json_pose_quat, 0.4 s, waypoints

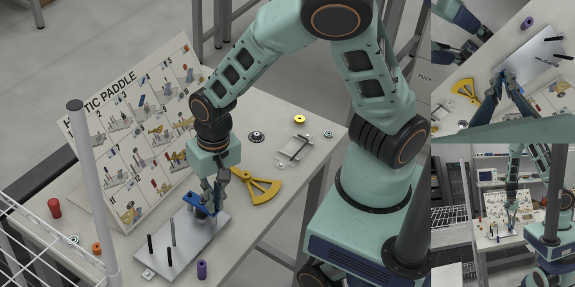R 321 128 85, -1 0 -100, 49 87 0, 8. Base. Camera -88 796 1008, 38 -62 -69, -86 -52 0
{"arm": {"position": [0.321, 0.128, 0.085], "rotation": [0.004, -0.253, -0.967, 0.001], "gripper": 0.008}, "base": [0.000, 0.000, 0.000]}

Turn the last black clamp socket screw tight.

{"arm": {"position": [0.322, 0.127, 0.085], "rotation": [0.000, -0.662, -0.749, 0.002], "gripper": 0.000}}
